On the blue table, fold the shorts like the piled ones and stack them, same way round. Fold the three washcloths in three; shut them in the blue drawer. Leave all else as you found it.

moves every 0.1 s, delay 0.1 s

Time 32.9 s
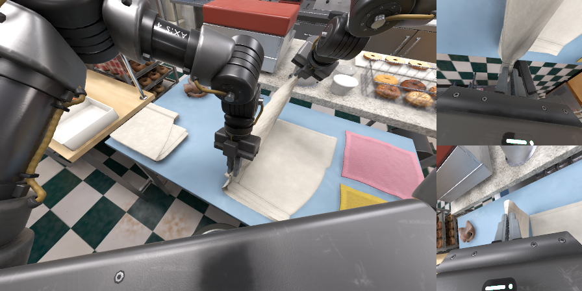C554 R573570382509573568582533454004e619504310 L512600297498592461586482452008e454511312 E491554

R481500507501497500500 L490500500500497500500 B500500482
R480499508500496500500 L490500500500496500500 B500500481
R478499509500496500500 L489499500500496500500e487498501 B500500479
R477499509500496500500 L489500501500496500500e486498501 B500500479
R475500508501496500500 L488500500500496500500 B500500479
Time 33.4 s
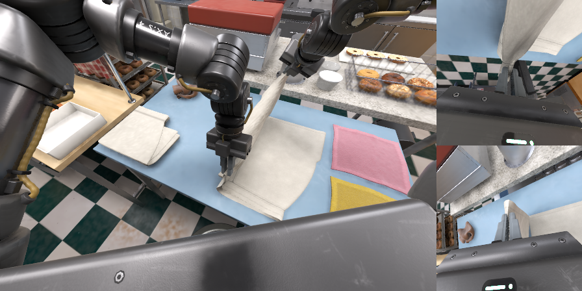C554 R563570386505573569585533459004e612503315 L507600297500592462589482457008e448510312 E491554

R474499509501496500500 L488500500500495500500 B500500478
R473499509500495500500 L487499500500495500500 B500500477
R472499508500495501500 L487500500500495500500 B500500476
R471500508500495501500e481498509 L487500499499496500500 B500500475
R471500508500495500500e479497509 L487500498499496500500 B500500475
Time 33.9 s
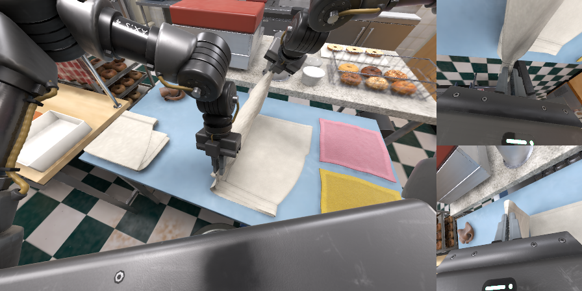C554 R550570390499572569588534466004e604502319 L501600297503592462592482465008e440511313 E491554

R469500508500495500500e478497509 L486500498500495500500 B500500475
R468499507501495500500 L485500499500494500500 B500500475
R467499506501495500500 L485500499500494500500 B500500474
R468499506500495500500 L485500498500495500500 B500500474
R467500506500494500500 L485500498500495501500 B500500474
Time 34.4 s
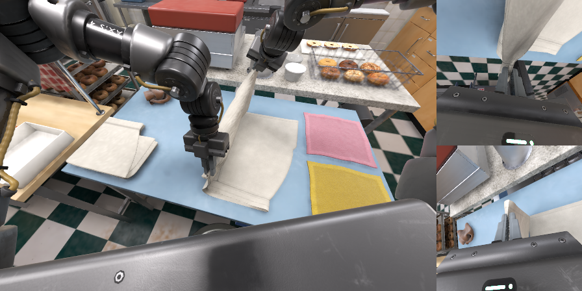C554 R535570394493572569591533474004e593502324 L494600297507592462595482473008e430512314 E491554

R466500505500494501500 L485500497500495501500 B500500474
R466499505501494501500 L485500497500494500500 B500500474
R466499504500495500500 L485500497500494500500 B500500474
R466499503500495500500e475499505 L485500497499494500500 B500500475
R466499502500494500500e475499504 L485499496499495500500 B500500475
